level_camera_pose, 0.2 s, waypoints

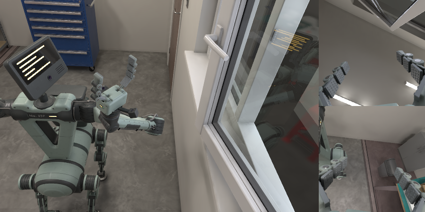R -816 613 657, 67 64 -38, -31 -22 -92, 116. L -93 334 547, 18 -98 -11, 59 2 81, 116. Camera 1811, 4 65 76, 100 -6 0
R296653414567564462469478408116 L477584387518402489559502581116

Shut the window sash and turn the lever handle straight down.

L483584387530405495563516576116
